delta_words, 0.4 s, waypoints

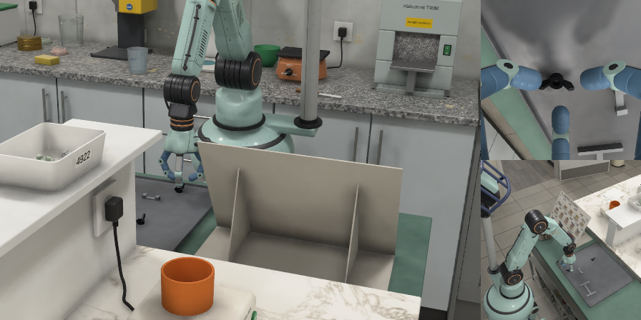R -130 704 1716, 0 100 -1, -89 0 -45, 39, tips 0 -28 133, 24 14 133, -24 13 133. Base. Camera 741, 1 35 94, 100 -3 0

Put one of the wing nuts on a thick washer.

R left 6 up 1 away 9 cw 2t500500500i500500500m500500500
